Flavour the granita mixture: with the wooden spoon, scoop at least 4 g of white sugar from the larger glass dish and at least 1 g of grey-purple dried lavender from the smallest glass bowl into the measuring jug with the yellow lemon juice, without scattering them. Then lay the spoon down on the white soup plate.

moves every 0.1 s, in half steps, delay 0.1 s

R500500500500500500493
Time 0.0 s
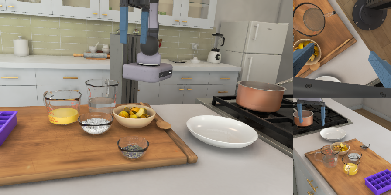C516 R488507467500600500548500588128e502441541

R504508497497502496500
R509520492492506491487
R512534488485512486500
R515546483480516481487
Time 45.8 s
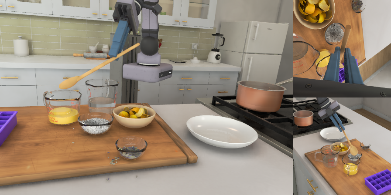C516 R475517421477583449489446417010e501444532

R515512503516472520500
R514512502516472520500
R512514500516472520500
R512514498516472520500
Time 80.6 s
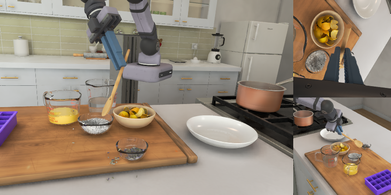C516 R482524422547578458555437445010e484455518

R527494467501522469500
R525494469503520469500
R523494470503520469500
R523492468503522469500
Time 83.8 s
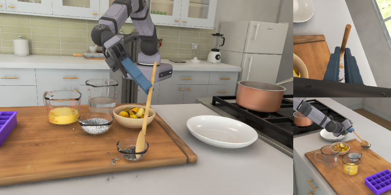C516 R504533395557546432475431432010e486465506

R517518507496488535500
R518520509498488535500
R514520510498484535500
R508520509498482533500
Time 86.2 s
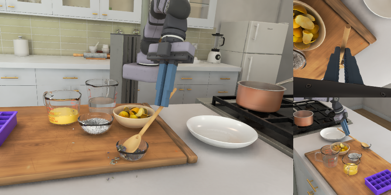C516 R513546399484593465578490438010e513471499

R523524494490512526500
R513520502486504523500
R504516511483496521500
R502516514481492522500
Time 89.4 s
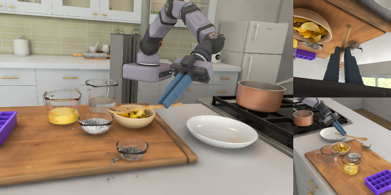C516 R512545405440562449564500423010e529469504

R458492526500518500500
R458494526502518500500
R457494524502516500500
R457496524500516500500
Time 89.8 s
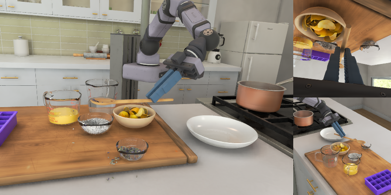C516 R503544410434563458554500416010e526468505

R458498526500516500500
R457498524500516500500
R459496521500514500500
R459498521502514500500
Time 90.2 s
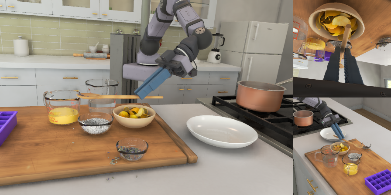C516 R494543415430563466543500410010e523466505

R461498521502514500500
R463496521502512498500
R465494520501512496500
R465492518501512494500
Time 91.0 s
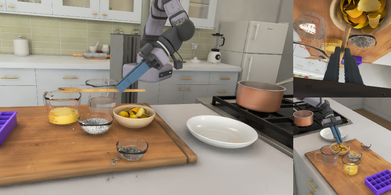C516 R478541424430569480527500404010e516462506

R487494506503504493500
R494498503501502496500
hold
hold
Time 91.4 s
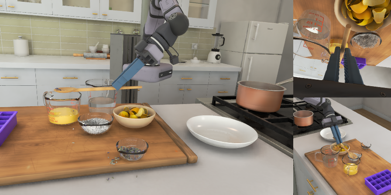C516 R476540425433572483525500403010e513461507

R501494494495504495500
R500490490488508488500
R500488488485510484500
R500488488485510484500
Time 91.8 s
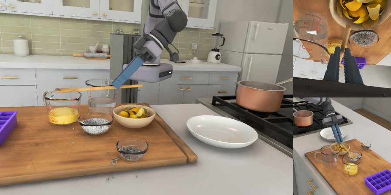C516 R476539424436575481521493402010e513460507

R502484486481512483500
R501482484478516480500
R498480486478516478500
R496480487478514478500
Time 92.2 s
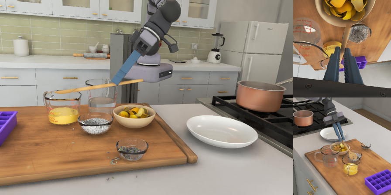C516 R476535421445580476508477403010e510458510

R496480489478514478500
R494480489478516478500
R492480489478516480500
R492480491478514480500
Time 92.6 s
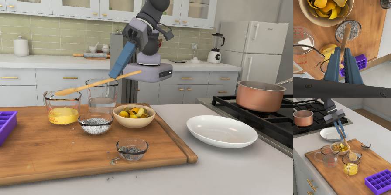C516 R475531418456584468492461408010e506454514

R491478494478514480500
R489474494478516478500
R487474494480516477500
R485476497478516478500
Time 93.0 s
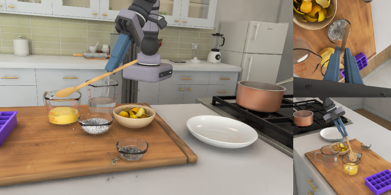C516 R473526416465584458474449418010e503450519

R486478498478516480500
R484476499478514480500
R484480501480512481500
R486484502483512483500
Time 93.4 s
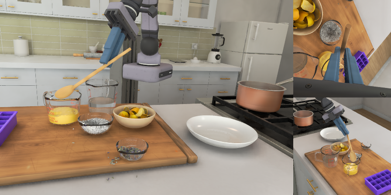C516 R469521416473581448457442431010e500447525

R488484502485512486500
R490482502488510488500
R500468502490504492500
R512452500491498494500
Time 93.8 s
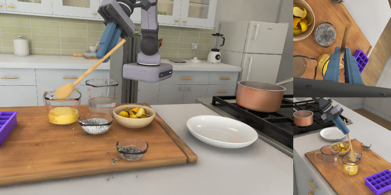C516 R467517417477578442446440441010e499445530

R527438493492490489500
R538436483493484483500
R541462468494478477500
R539496457495476474500
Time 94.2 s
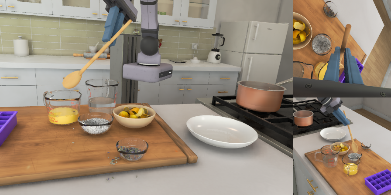C516 R474504414490576436445442440010e499443533

R534518449495476472500
R531524448493478471500
R528526450489480470500
R527524455487480470500
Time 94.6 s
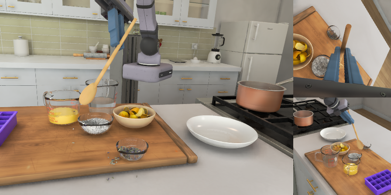C516 R481508403518573434445451432010e494449524

R530518460487482470500
R535512467489482470500
R543506476489482470500
R546504482489480472500
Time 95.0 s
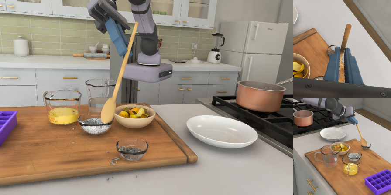C516 R488511395542560432445457428010e487457514

R539512479489480472500
R528524475487480474500
R512530474484486478500
R498526478485492484500
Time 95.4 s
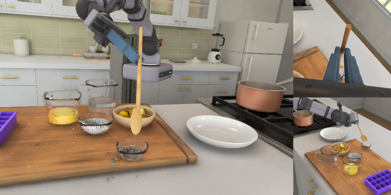C516 R496515390562543435448461424010e482467506

R496514489
R499504496498500498500
hold
hold
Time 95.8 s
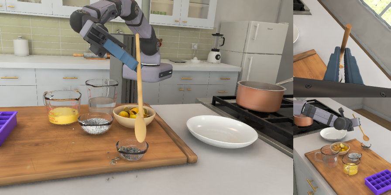C516 R495517388566537434447460425010e479474502

R498518500
R496536501
R498542500
R502538500
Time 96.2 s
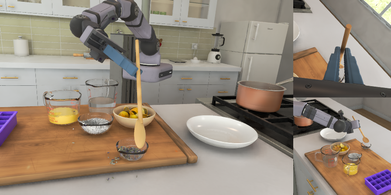C516 R495522388566537434447460425010e479475501

R510526498503500508500
R518512497505500515500
R524502496507502519500
R528500495510502523500
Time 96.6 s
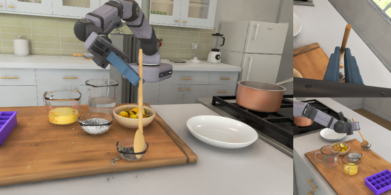C516 R497527388563543435450458424010e480475501

R533500492511502528500
R537502489512502532500
R539506489512504534500
R535510492512504534500
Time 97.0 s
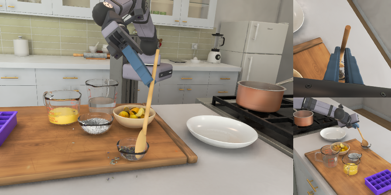C516 R505527386550560438458454421010e488470501

R531514492512502534500
R527516493510498535500
R520518498508488533500
R512522508507480529500
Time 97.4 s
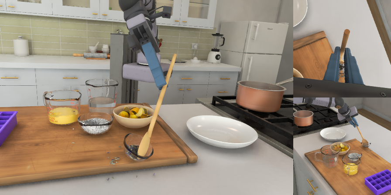C516 R512528384533575443471451418010e497469500

R506524511507476527500
R504526513509474527500
R505528515509474527500
R503528518509474527500
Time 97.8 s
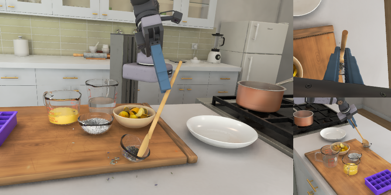C516 R513532386526583451497450414010e501473497

R498524521506472523500
R490520524503468520500
R487514529503466516500
R484512527502466514500
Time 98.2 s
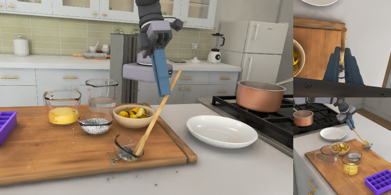C516 R513535391521588457524453415011e502473497

R484510523500466514500
R483510521501466516500
R483510521503468518500
R485512517503468520500
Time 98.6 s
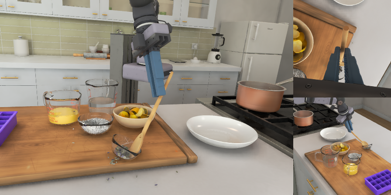C516 R509537395522590463551457425010e500472498

R488514514502468520500
R488514514502470522500
R488514512502470522500
R486512511504470522500
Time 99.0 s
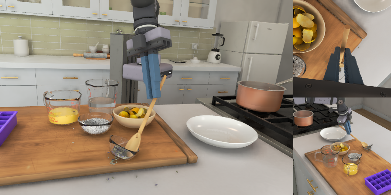C516 R506540399515593468573467440010e501473497

R486512511504470522500
R483512509502470520500
R479508510500468520500
R477504508500468520500
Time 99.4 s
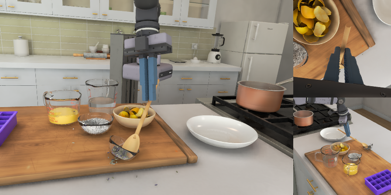C516 R503543401507596472589481458010e502474496

R477500506500470520500
R477502506500472520500
R489504504500478524500
R504506501499488529500
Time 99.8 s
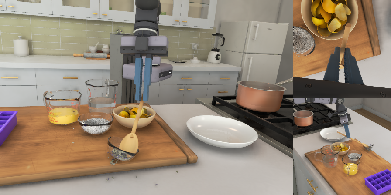C516 R498543402498596472598496479010e502472498

R524512500498498533500
R536516498496506535500
R538518497493512532500
R534518496492514522500
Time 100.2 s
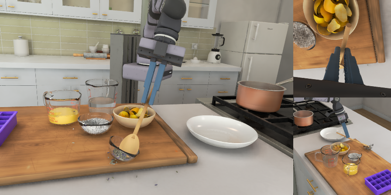C516 R503546402475592471596519479010e511472498

R528514499485518507500
R524512500479524494500
R524510500478526488500
R524510496478526488500
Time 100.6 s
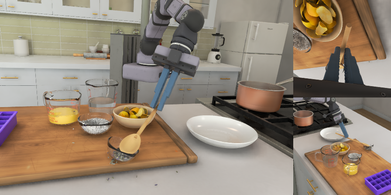C516 R509549402466587464590519461010e518471499

R526512495476524490500
R526512495472522493500
R524514498471518497500
R522516498472516501500
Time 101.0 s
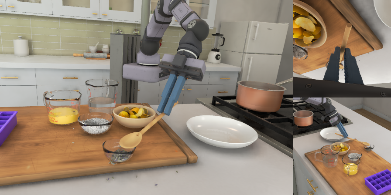C516 R514551401464581454583504444010e521468502

R516514497479510506500
R508510499486504511500
hold
hold
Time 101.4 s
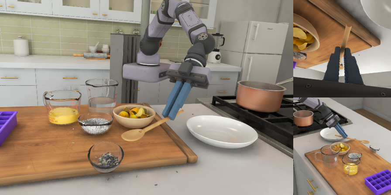C516 R517554400457572445579500439010e525469503

hold
hold
hold
hold
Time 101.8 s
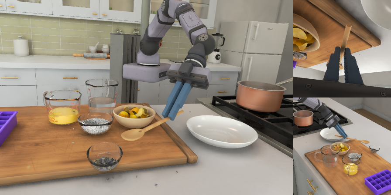C516 R517554400457571445579500439010e525469503

hold
hold
hold
hold
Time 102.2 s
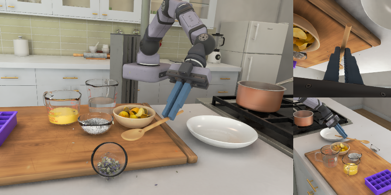C516 R517554400457571445579500439010e525469503

hold
hold
hold
hold
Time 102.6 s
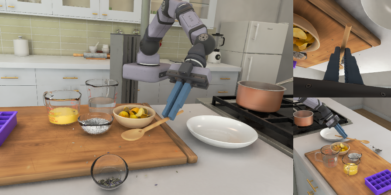C516 R517554400457572445579500439010e525469503

hold
hold
hold
hold
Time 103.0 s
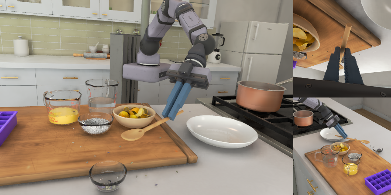C516 R517554400457572445579500439010e525469503

hold
hold
hold
hold
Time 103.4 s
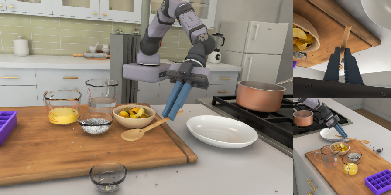C516 R517554400457572445579500439010e525469503

hold
hold
hold
hold
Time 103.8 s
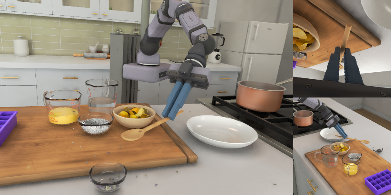C516 R517554400457572445579500439010e525469503

hold
hold
hold
hold
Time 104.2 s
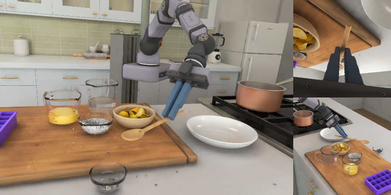C516 R517554400457572445579500439010e525469503

hold
hold
hold
hold
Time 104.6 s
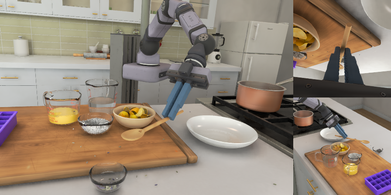C516 R517554400457572445579500439010e525469503

hold
hold
hold
hold
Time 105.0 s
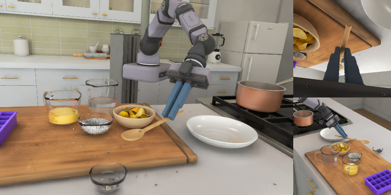C516 R517554400457572445579500439010e525469503

hold
hold
hold
hold
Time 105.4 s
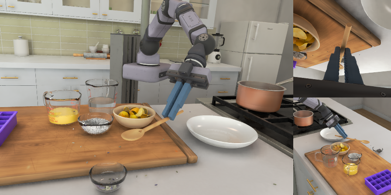C516 R517554400457572445579500439010e525469503

hold
hold
hold
hold
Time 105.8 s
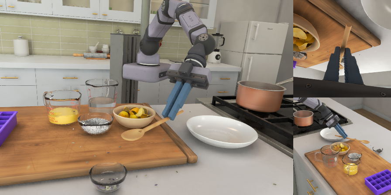C516 R517554400457572445579500439010e525469503

hold
hold
R500498500498500502500
R500488500497502505500
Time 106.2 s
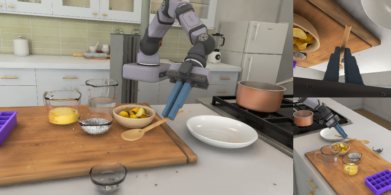C516 R517554400457571445579500439010e525469503

R498478502493502505500
R495474505491506506500
R489476508491508508500
R484480511493512507500
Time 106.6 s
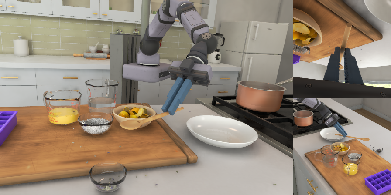C516 R516549401452567442577500436010e526467505

R478484514493516505500
R471486519495518505500
R468486524498518502500
R464486525500520500500
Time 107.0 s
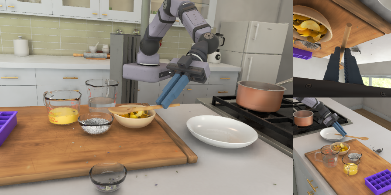C516 R511546404443562446569500428010e527467506

R462488525500520500500
R461492523500520500500
R462494525502518500500
R459496523502518500500
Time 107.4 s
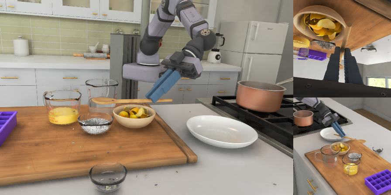C516 R503544410436562455558500418010e526465506

R459496523500518500500
R461498523500516500500
R461498523500516500500
R461498521500516500500
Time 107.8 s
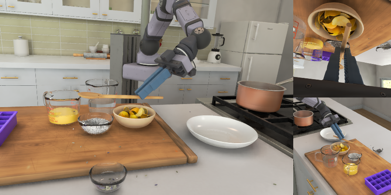C516 R494543415431563463547500412010e523465506

R461498521502516500500
R463496521502514498500
R465494518502514498500
R465494518501514496500
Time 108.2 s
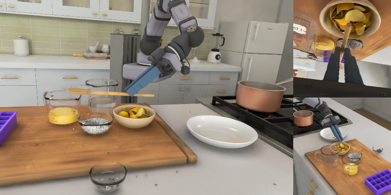C516 R486542420429564472537500407010e520464506

R466494516503512493500
R468492516503510491500
R470492515503510491500
R476492512503508491500
